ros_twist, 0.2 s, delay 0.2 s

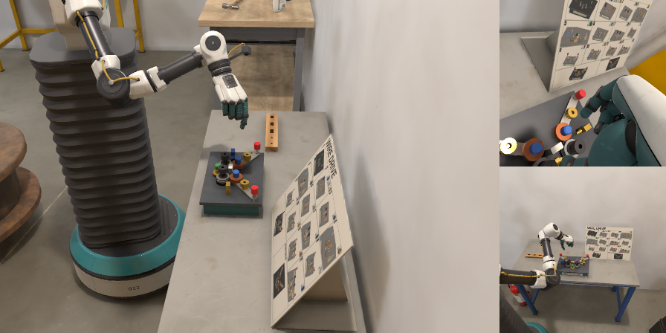R 425 -544 1032, -1 1 -100, 34 -94 -1, 32, tips 15 14 124, 15 79 125, 7 43 74, -10 40 66, -21 39 59. Base. Camera 214 -1729 1696, 17 81 -57, 98 -21 0

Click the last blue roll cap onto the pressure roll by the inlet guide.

finished: true
